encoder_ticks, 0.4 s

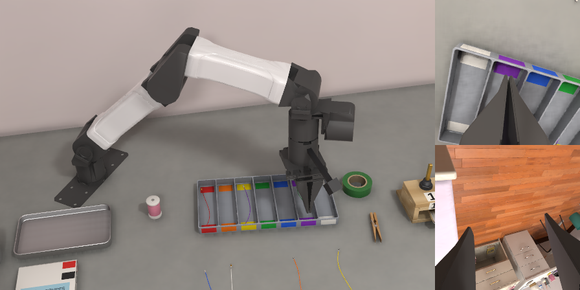R joints -9 -26 130 43 85 28, 316 -306 877, 55 0 -84, 49 81 32, 75. L joints -14 47 58 74 85 112, 548 368 801, 5 -8 -100, -80 -60 1, 2. Camera 821 -449 1668, -39 67 -63, 89 46 -6
1941,1749,3529,2541,3011,2363,75,1885,2583,2705,2885,3015,3327,2

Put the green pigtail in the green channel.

1941,1749,3529,2541,3011,2363,75,1834,2468,2712,2924,2939,3288,1
